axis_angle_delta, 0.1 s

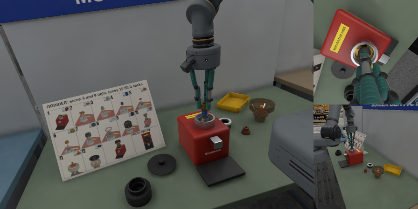R 422 186 222, 0 -1 -100, -29 -96 1, 22. Base. Camera -139 465 542, 88 -18 -44, -25 -96 -12

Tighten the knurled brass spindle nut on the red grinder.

position: 0.0 0.0 0.0; rotation: 0.00 -0.02 -1.00 29.6; gripper: 1.4
base: 0.0 0.0 0.0
